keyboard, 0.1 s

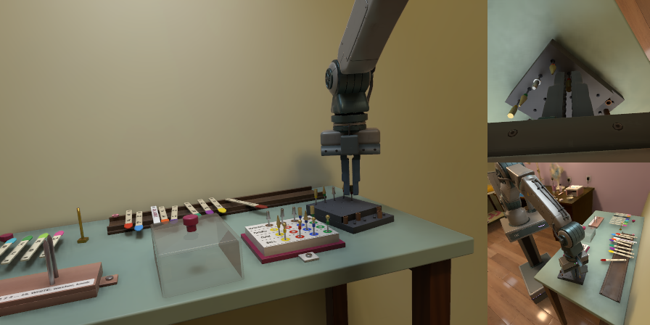R 207 182 701, 0 100 0, 95 0 -30, 6. Camera 232, -1 16 99, 100 8 0

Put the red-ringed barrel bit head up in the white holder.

> x6
